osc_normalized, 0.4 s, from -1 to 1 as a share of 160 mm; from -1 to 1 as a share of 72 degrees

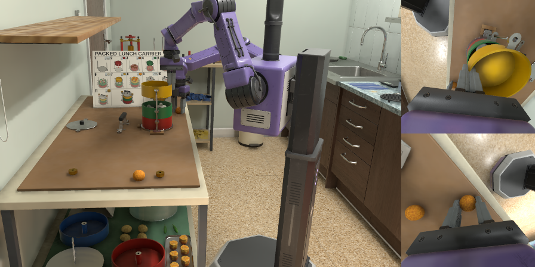R 520 -162 29, 0 0 -100, -100 1 0, 35. L 454 32 188, 1 0 -100, 87 50 1, 4. Base. Camera -304 1433 536, 38 -86 -33, -91 -41 2

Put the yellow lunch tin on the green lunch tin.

[0.000, 0.000, 0.000, 0.000, 0.000, 0.000, 0.27, 0.003, 0.001, -0.022, 0.000, 0.000, 0.000, 1.00, 0.000, 0.000, 0.000]
